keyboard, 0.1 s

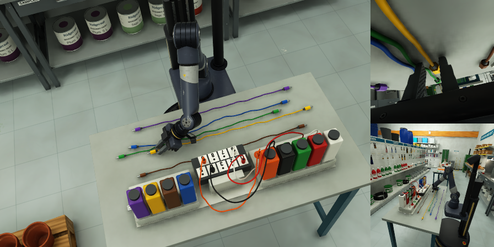R -253 1427 805, -69 71 -17, 24 1 -97, 23. Base. Camera 1443, -8 83 54, 100 10 0

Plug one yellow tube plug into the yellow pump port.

> a2 s1
